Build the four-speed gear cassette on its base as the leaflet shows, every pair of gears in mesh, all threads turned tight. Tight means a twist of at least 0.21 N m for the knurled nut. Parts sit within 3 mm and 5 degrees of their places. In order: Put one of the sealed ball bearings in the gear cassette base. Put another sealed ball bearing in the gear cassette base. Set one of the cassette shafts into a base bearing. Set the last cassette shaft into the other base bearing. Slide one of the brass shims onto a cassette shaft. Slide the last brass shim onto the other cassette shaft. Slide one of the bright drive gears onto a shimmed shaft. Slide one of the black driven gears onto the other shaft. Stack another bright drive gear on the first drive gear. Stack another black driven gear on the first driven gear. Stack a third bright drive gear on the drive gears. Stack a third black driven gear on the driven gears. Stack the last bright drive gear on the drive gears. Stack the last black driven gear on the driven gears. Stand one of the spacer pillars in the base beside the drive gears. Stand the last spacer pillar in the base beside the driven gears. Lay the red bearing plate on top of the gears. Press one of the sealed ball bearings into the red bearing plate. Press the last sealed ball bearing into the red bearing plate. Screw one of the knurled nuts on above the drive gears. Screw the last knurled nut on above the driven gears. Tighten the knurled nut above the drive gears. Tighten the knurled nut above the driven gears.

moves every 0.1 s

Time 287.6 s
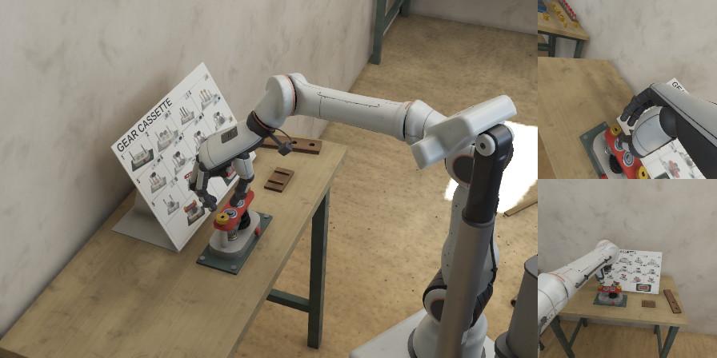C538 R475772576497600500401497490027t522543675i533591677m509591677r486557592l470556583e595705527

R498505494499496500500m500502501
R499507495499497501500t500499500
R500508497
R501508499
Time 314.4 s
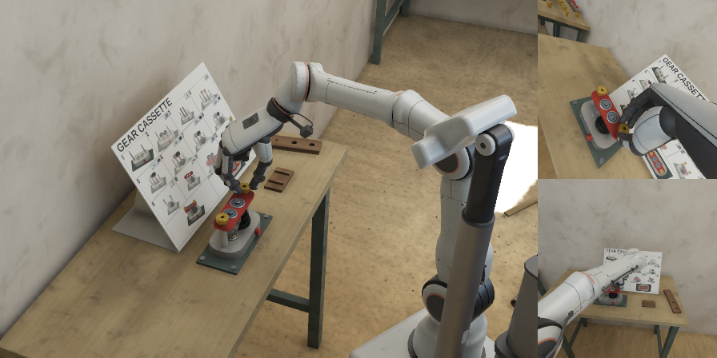C538 R486780601497600500401497485018t521546676i534585678m509585677r486557590l470556581e589706536

R501499500500507500500t503528490i498486495m499487494r500500496l501501496
R500499499500515500500t503525492i497488496m499488495r500500496
R500498499500518500500t503526492i497487496r500501496l500501497
R500499500500518501500t505523493i498489497m500489496r499501496l500501497
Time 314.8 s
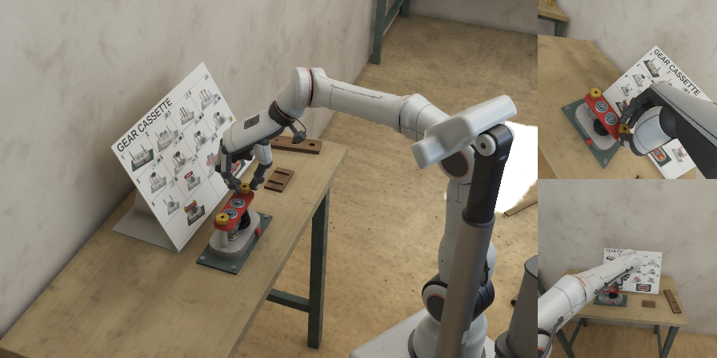C538 R486780601497600500400497506017t517546676i534583678m508585678r487557585l470557576e592706532

R501499500500519500500t507527491i498488496m500487495r499501496l500501497
R501499500501519500500t509529490m500487494r499501497l500501497
R501500500501518500500m499485493r500502497
R501499501501519500500t511528490l500501498
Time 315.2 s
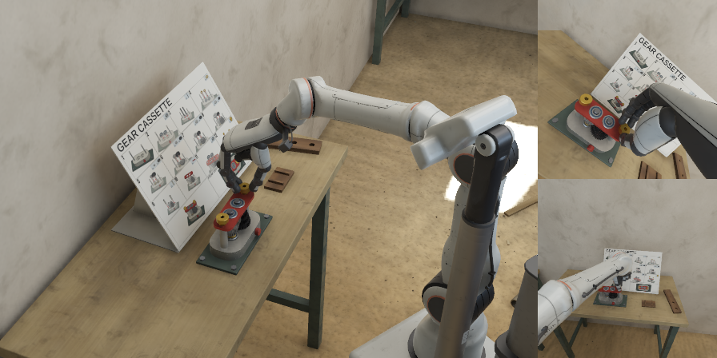C538 R485780601497600500406497534016t515547676i535582677m508586678r486559581l469559573e597705527

R501499501500519500500i497490496r500502499l500501499
R501499501500519500500
R501499502501519499500t514527491m500484493r499502499
R501499502501519499500
